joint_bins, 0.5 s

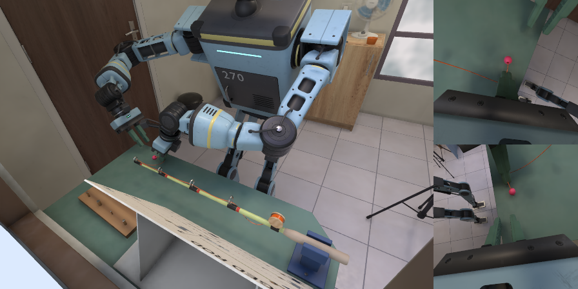R joints 89 68 -77 108 -73 61 -62, 449 -261 40, -2 57 -82, 100 2 0, 20. L joints 89 1 -77 85 -119 74 -1, 465 -148 18, 8 -40 -91, -98 -18 -1, 0. Torso joints 398. Base. Camera 874 391 562, -64 -46 -61, -55 84 -5

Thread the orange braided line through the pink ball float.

128 128 128 128 128 128 128 46 135 112 124 106 131 138 125 0 128 128 128 128
